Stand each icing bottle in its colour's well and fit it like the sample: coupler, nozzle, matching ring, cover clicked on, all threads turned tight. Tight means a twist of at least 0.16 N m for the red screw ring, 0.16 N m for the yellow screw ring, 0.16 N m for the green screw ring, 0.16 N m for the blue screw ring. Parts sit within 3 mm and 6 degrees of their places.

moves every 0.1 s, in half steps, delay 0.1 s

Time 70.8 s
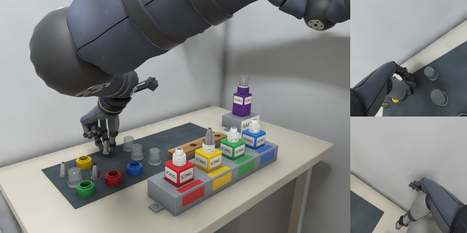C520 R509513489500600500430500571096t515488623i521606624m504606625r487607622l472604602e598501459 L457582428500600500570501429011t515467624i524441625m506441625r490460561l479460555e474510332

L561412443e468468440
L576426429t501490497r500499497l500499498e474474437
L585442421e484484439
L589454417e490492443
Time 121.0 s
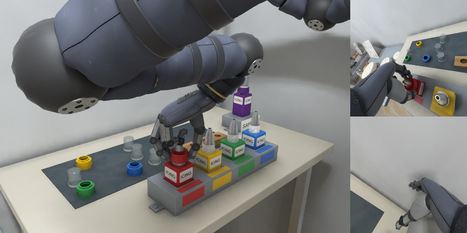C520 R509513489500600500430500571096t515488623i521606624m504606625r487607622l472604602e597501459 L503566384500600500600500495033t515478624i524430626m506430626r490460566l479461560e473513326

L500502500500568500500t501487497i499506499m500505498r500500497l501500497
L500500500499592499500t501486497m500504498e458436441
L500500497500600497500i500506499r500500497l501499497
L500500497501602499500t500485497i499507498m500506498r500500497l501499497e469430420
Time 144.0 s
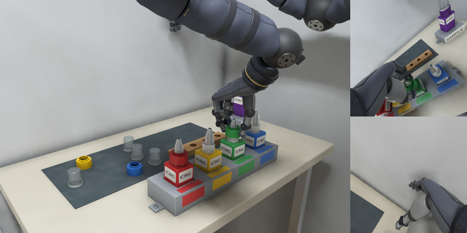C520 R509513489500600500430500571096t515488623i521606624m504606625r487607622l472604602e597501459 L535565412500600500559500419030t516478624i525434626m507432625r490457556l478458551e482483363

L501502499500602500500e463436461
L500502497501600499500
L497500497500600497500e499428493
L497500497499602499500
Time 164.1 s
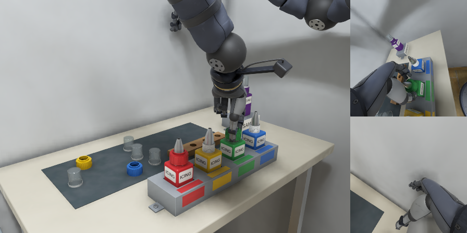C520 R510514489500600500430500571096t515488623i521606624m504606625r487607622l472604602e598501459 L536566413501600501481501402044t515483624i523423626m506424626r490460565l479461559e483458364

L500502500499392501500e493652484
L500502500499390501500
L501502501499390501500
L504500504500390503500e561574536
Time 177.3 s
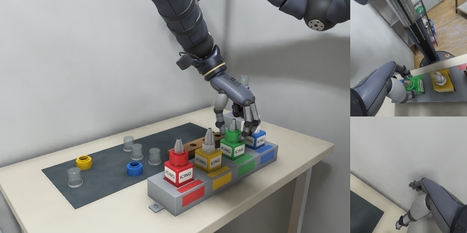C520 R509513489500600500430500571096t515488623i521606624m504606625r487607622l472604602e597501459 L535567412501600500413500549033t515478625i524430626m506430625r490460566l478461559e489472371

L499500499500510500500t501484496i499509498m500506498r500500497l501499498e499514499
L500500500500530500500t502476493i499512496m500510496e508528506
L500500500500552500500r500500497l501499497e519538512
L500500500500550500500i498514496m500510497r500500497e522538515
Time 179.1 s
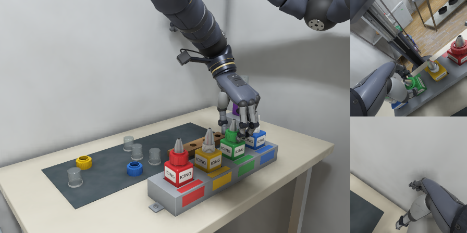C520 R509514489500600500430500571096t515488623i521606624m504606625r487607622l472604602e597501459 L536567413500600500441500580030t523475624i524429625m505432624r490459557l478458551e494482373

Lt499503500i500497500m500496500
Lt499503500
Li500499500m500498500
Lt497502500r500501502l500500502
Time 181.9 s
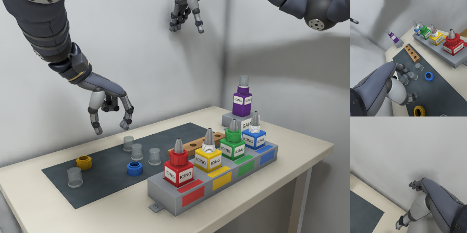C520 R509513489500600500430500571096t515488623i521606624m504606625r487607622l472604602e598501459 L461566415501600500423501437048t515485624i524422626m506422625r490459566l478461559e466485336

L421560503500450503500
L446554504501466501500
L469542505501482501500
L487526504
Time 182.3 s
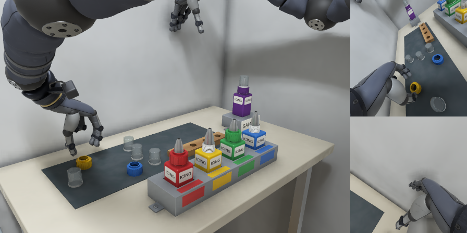C520 R509514489500600500430500571096t515488623i521606624m504606625r487607622l472604602e598501459 L446578415501600500447500415048t515485624i524422626m506422625r490459566l478461559e470495338

L496512501
L500504500500500500500
L501502501
hold
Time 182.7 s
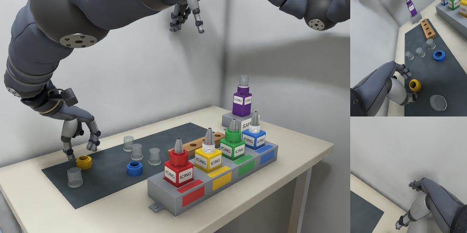C520 R509514489500600500430500571096t515488623i521606624m504606625r487607622l472604602e598501459 L444581415501600500449500414048t515485624i524422626m506422625r490459566l478461559e472498341

hold
hold
hold
L503514500499498501500t500495500i500505500m500505500
L503528500500498503500
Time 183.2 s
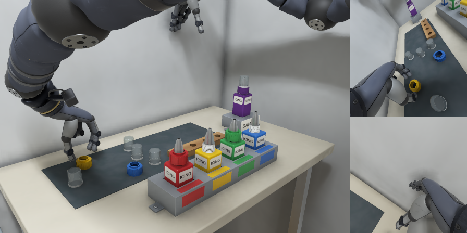C520 R509514489500600500430500571096t515488623i521606624m504606625r487607622l472604602e598501459 L444581415500600500449500414048t515485624i524422626m506422625r490459566l478461559e473498342

L503532500t500495500i500505500m500505500
L499526501t500496500i500505500m500505500
L501514501t500496500i500505500m500505500
Lt500496500i500506500m500505500
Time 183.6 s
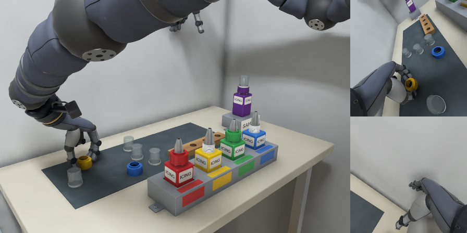C520 R509514489500600500430500571096t515488623i521606624m504606625r487607622l472604602e598501459 L445587415500600500449500414036t515479625i524428626m506428625r490459566l478461559e477502345

L499500499t500501500i500506500m500506500
Lt500497499i500502499m500502499
Lt501490498i499503499m500503498r500500499l501500499
Lt501482496i499504498m500504497r500500497l501500497
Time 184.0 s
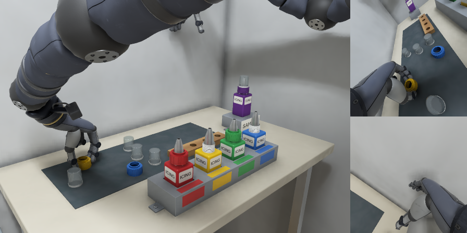C520 R509513489500600500430500571096t515488623i521606624m504606625r487607622l472604602e598501459 L445587415499600500449500414033t515480625i524432625m506432626r490459566l478461559e477503346

Lt501482496i499506499m500506498
L500496500i499508498m500508498r500500497
L501478499t501485497r500500497l501500498
L506458497500502500500l501499498
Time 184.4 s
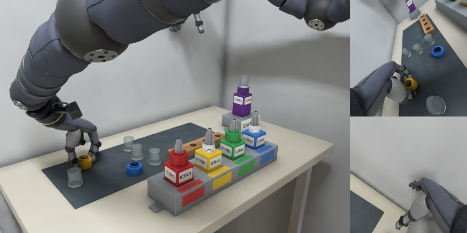C520 R509514489500600500430500571096t515488623i521606624m504606625r487607622l472604602e598501459 L445587415499600500449499414030t515476624i524431625m506431625r490460563l479461557e477503345

L523438495500510500500r500500497l501499498
L541424491500516500500r500500497l500500498
L563418485501522499500
L586422480500530497500r500499497l500500498e469430452
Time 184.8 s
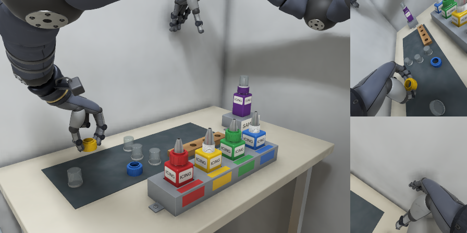C520 R509514489500600500430500571096t515488623i521606624m504606625r487607622l472604602e598501459 L451573414499600500442499418030t515477624i524432625m506431625r490460559l479460554e468492335

L604430476499536499500
L614442475499536499500
L618452474499536499500r500499499l500499499
L623460473499538499500
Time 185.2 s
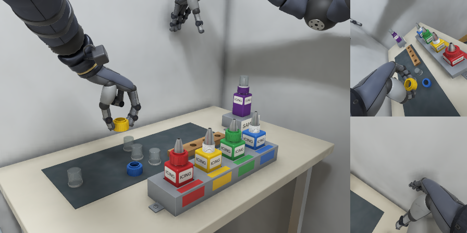C520 R509514489500600500430500571096t515488623i521606624m504606625r487607622l472604602e598501459 L473558409499600500424499435030t515477624i524432625m506431625r490459557l479460552e462478326

L624468471499538499500
L624476471500538497500r499499499l500499499
L621484474500536497500
L614490475499532499500
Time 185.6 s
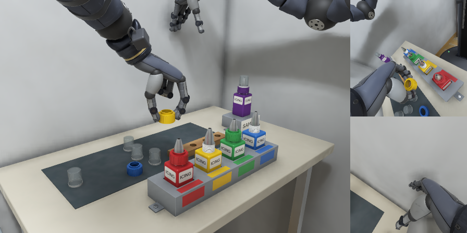C520 R509514489500600500430500571096t515488623i521606624m504606625r487607622l472604602e598501459 L500552403499600501409500459030t515477624i524432625m506431625r490458556l478459551e461472325

L595498479499524499500
L567506484499514499500
L538508491500508500500
L517508495
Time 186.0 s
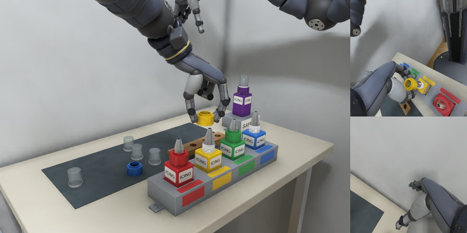C520 R509514489500600500430500571096t515488623i521606624m504606625r487607622l472604602e598501459 L518552399499600500403499474030t515477624i524432625m506431625r490458556l478458551e463470331

L504506499
hold
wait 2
L501500499
L503504497
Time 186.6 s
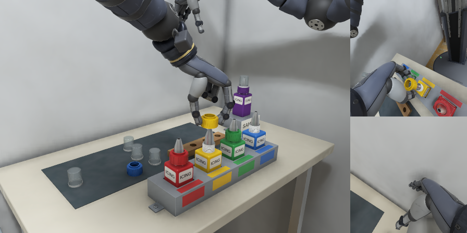C520 R509514489500600500430500571096t515488623i521606624m504606625r487607622l472604602e598501459 L519553398499600500403499475030t515477624i524432625m506431625r490458556l478458551e463471332

L503514497
L501524499
L500530500
L500534500
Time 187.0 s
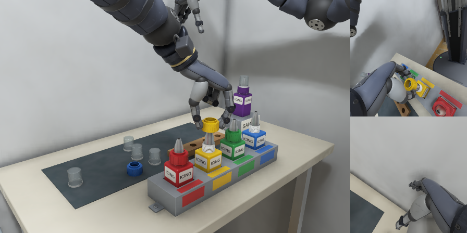C520 R509514489500600500430500571096t515488623i521606624m504606625r487607622l472604602e598501459 L520556398499600500403499475030t515477624i524432625m506431625r490458556l478458551e464472333

L501532499t502484496r500499500
L501526499
L500520500
L500514500
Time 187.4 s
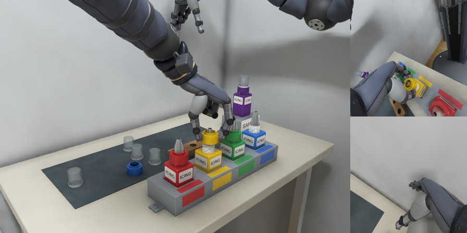C520 R509514489500600500430500571096t515488623i521606624m504606625r487607622l472604602e598501459 L520563398499600500403499475030t515477624i524432625m506431625r490457556l478458551e464476334

hold
hold
hold
L497506500500540500500t502484496m499509497
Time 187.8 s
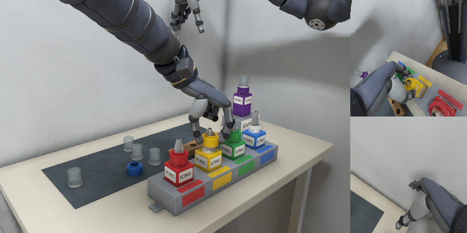C520 R509513489500600500430500571096t515488623i521606624m504606625r487607622l472604602e598501459 L520564398499600500403499475030t516476624i524432625m506431625r490457556l478458551e464477334

L497504500500580500500t502482496i499509498
L499504501499594499500t501482496
L497504503499596499500t499482496
L499504501499598499500
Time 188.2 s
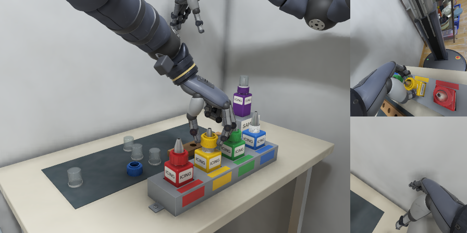C520 R509513489500600500430500571096t515488623i521606624m504606625r487607622l472604602e598501459 L519564398499600501402499520030t518476624i524431625m506432625r490457556l478458551e468481342

L499504501499600501500e548496578
L499500501499600501500
L499500501499598501500
L500500503500598500500
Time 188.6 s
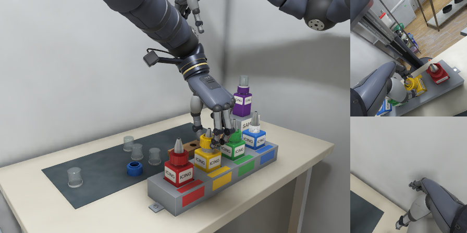C520 R509514489500600500430500571096t515488623i521606624m504606625r487607622l472604602e597501459 L519565398500600501441499581030t517476624i524432625m505431625r490457556l478458551e478481358

L500500503500598500500t498482495
L501500501500598500500
L501500501499592501500
L501500501499558501500
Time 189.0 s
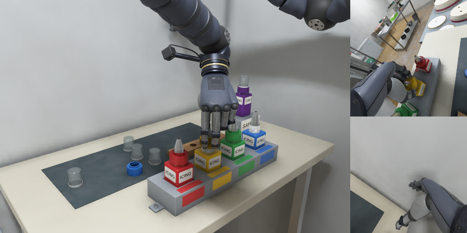C520 R509513489500600500430500571096t515488623i521606624m504606625r487607622l472604602e597501459 L519565398501600500510500600030t516476624i524432625m505431625r490457556l478458551e486478368

L500500500500522500500
L500500500
hold
Lt500487497i499507498m500507498
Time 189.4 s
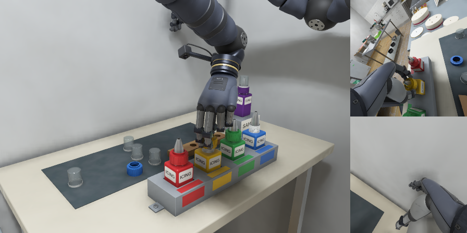C520 R509513489500600500430500571096t515488623i521606624m504606625r487607622l472604602e597501459 L519565398501600500535500594030t515476624i524432625m505431625r490457556l478458551e489477370

L503500500501498501500t500496499i500502499m500503499
L503500500501496501500t500501500i500499500m500499500
L500500500500494500500t500502500i500498500m500498500
L499500499500486500500t500503500i500497500m500497500
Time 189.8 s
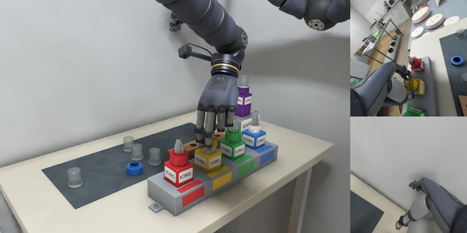C520 R509513489500600500430500571096t515488623i521606624m504606625r487607622l472604602e597501459 L519565398500600500534500594032t515477624i524431625m506430625r490457556l478458551e489477370

L499500499500452500500t500504500i500496500m500496500
L500500500500418500500t500505500i500494500m500495500r500502503l500502504e477514478
L497500500500404500500t500503500i500496500r500501503l500501503
L497500500501400499500m501498500r500502507l501502506
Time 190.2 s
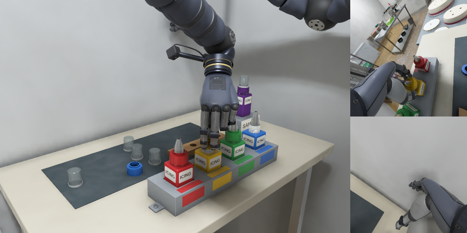C520 R509514489500600500430500571096t515488623i521606624m504606625r487607622l472604602e597501459 L519565398500600500500500600041t515481624i524426625m506426625r490457557l478459551e486479367

L499500499501400499500r500500504
L500500497500400500500r500501503l500500503
L500500497500400500500r500500502l500500502
L501500499501400499500r500500502
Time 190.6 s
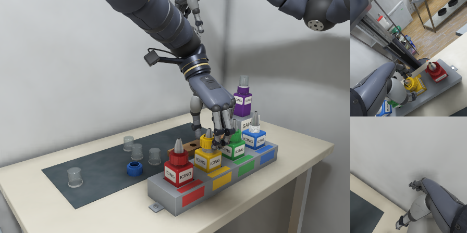C520 R509513489500600500430500571096t515488623i521606624m504606625r487607622l472604602e597501459 L519565398499600500431500572044t515483624i524424625m506424626r490459562l478461557e476482356

L501500499501400499500r500500502
L500500497500400500500r500500502l501500501e463486425
L500500497500400500500
L501500499503404500500r500501501
